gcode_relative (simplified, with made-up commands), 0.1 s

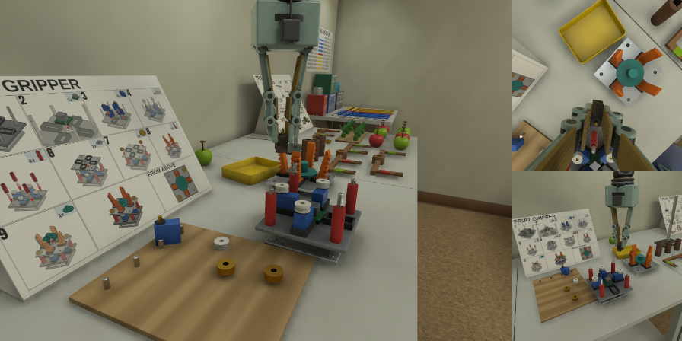R 723 -518 160, -2 2 -100, -99 -17 1, 18. Base. Camera 758 120 278, 3 -95 -31, -100 -3 2

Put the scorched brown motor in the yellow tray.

G91 G1 X10.4 Y-20.9 Z-8.9 A-0.1 B0.1 C-5.7 S0.0
